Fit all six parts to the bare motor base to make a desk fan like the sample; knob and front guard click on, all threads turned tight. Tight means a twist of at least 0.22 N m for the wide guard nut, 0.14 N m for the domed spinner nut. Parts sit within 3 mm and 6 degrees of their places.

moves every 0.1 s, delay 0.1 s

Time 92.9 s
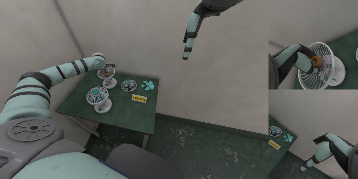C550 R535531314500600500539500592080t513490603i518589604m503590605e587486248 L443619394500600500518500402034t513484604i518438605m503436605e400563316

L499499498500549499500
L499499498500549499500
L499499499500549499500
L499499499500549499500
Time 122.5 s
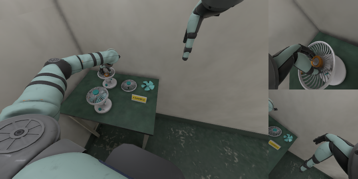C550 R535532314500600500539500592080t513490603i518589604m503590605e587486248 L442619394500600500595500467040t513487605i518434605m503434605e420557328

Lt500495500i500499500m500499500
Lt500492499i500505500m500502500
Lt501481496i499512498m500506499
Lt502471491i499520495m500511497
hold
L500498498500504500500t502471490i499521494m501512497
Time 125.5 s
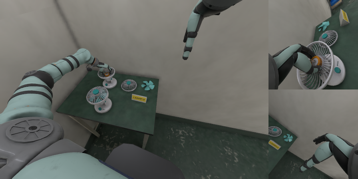C550 R535531314500600500539500592080t513490603i518589604m503590605e587486249 L442620394499600500410499457033t514483604i518438605m503437605e402563318

hold
hold
hold
L501499500500498499500t499479495i499513497m501508498
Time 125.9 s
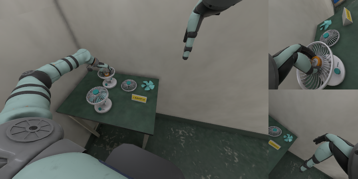C550 R535531314500600500539500592080t513490603i518589604m503590605e587486249 L442620393499600500411499454033t512483604i518439605m503437605e401562317

L501498501500495499500t500494499i500504499m500502499
L501497502500490500500t500501500i500499500m500499500
L501496502500487500500t501501500i500498500
L501496501500490500500t501501500i500498500m500498500
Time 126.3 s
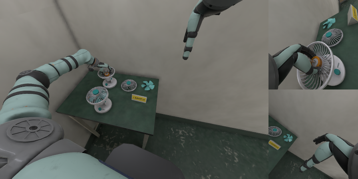C550 R535531314500600500539500592080t513490603i518589604m503590605e587486248 L443620394500600500417499445037t511486604i519437605m503435605e399561316

Lt500501500i500498500m500498500
L500497498501498500500t500504500i500495500m500495500
Lt500504500i499495500m500498500
L501498498500500500500t501502500i499497500
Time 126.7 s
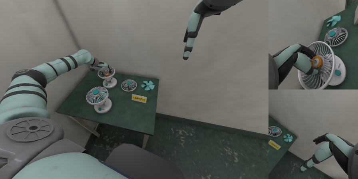C550 R535531314500600500539500592080t513490603i518589604m503590605e587486248 L442619394499600500421500439043t512489604i519433605m503432605e398560315

Li499500500
Lt501496500i500503500m500503500
Lt500494500i500505500m500505500
Li500505500m500505500
Lt500495500i500505500m500505500
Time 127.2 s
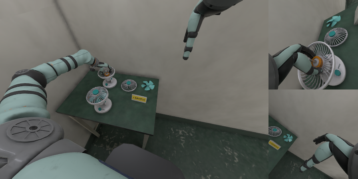C550 R535531314500600500539500592080t513490603i518589604m503590605e587486248 L442619394500600500421500439041t513487604i518434605m503434605e398560315

Lt500499500i500501500m500501500
Lt501489498i500507499m500504499
Lt502477495i499514497m500507498
Lt503470491i499519495m500510497
L500499499e502498502
L501501499t503471491i499520495m501512497
L501503499500502500500
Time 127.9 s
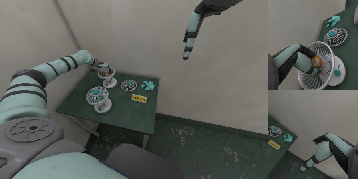C550 R535531314500600500539500592080t513490603i518589604m503590605e587486248 L443619394500600500421500439034t513484604i518437605m503437605e398559315

L500504499500512500500
L500504499500521500500t503470490
L501504499500522500500
L501504499500520500500t498471490
